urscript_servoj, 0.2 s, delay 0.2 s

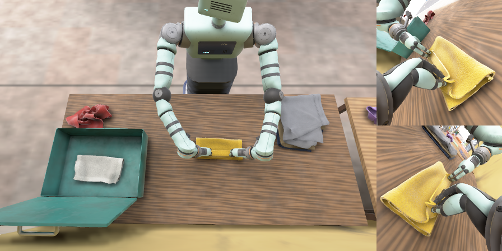R joints 82 27 -59 44 129 -82 -41, 630 -52 38, -4 0 -100, 4 100 0, 0, tips 13 33 105, 20 47 103, 4 46 107. L joints 75 26 -35 41 118 -100 -43, 634 110 39, -4 -1 -100, 3 100 -1, 0, tips 13 -36 105, 18 -48 105, 3 -45 107. Torso joints 183. Base. Camera 854 -129 1135, -33 -1 -94, -1 100 -1
servoj([1.4329, 0.4795, -1.0226, 0.7710, 2.2474, -1.4258, -0.7124]) # right
rq_move(254) # right
set_thumb([0.013, 0.033, 0.105]) # right
set_index([0.020, 0.047, 0.103]) # right
set_middle([0.004, 0.046, 0.107]) # right
servoj([1.3174, 0.4604, -0.6034, 0.7182, 2.0614, -1.7405, -0.7435]) # left
rq_move(255) # left
set_thumb([0.013, -0.036, 0.105]) # left
set_index([0.018, -0.048, 0.105]) # left
set_middle([0.003, -0.045, 0.107]) # left
set_torso([0.183])
set_base([0.000, 0.000, 0.0000])

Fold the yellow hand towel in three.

servoj([1.4332, 0.4801, -1.0232, 0.7720, 2.2459, -1.4243, -0.7116]) # right
rq_move(255) # right
set_thumb([0.018, 0.068, 0.084]) # right
set_index([0.017, 0.032, 0.096]) # right
set_middle([0.004, 0.029, 0.098]) # right
servoj([1.3124, 0.4674, -0.6039, 0.7336, 2.0624, -1.7415, -0.7352]) # left
set_thumb([0.018, -0.070, 0.084]) # left
set_index([0.016, -0.028, 0.095]) # left
set_middle([0.005, -0.029, 0.098]) # left
set_base([0.000, 0.000, 0.0001])
